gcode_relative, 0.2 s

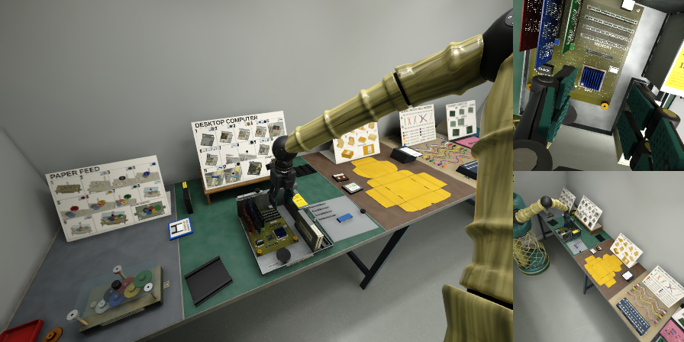R 666 -206 196, 0 -1 -100, 20 -98 1, 55. Base. Head -10 35. Camera 137 -15 726, 81 -14 -57, -17 -98 0

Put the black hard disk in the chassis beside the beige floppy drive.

G91 G1 X11.2 Y43.6 Z9.8 A0.2 B0.0 C-0.5 S55.0
